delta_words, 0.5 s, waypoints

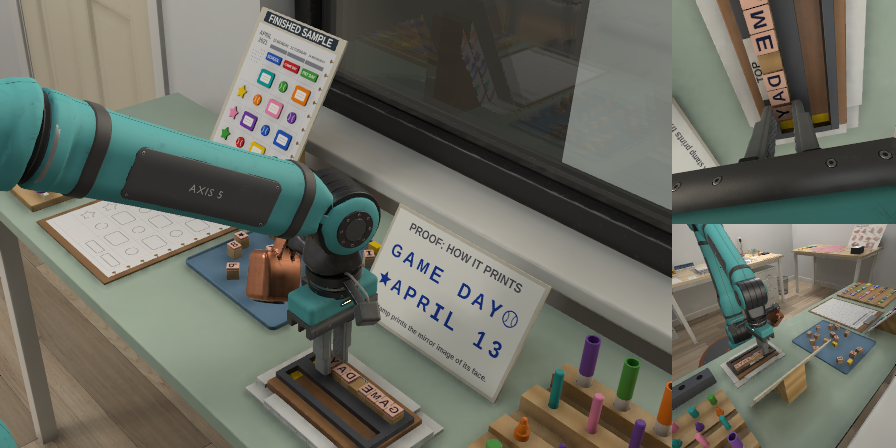R 8 751 876, 0 100 0, -75 0 -66, 19. Camera 1536, 1 53 85, 100 -2 0

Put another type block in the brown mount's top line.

R right 1 down 2 near 1 tipaway 0 close 19
